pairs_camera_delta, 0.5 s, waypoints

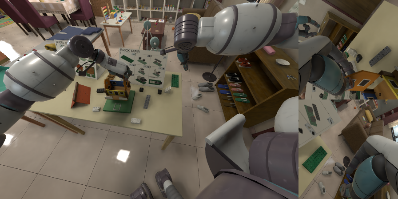R 215 -205 591, 42 55 72, 9 -81 57, 14, tips 22 34 153, 23 82 155, 9 54 92. L -154 -140 611, 6 18 98, -99 -10 8, 0, tips 21 -48 153, 34 -69 154, 9 -68 154. Base. Head -30 55. Camera 651, 0 -57 -82

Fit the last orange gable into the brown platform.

R: position x=+0 y=+0 z=+0 rotation rx=-0.3 ry=+0.1 rz=-0.1 grip=+1 thumb thumb_x=+0 thumb_y=+0 thumb_z=+0 index index_x=+0 index_y=+0 index_z=+0 middle middle_x=+0 middle_y=+0 middle_z=+0 | L: position x=+0 y=+3 z=+4 grip=+1 thumb thumb_x=+2 thumb_y=-15 thumb_z=-5 index index_x=-2 index_y=+8 index_z=-3 middle middle_x=-1 middle_y=+7 middle_z=-4 | base forward=+0 left=+0 turn_left=+0.0
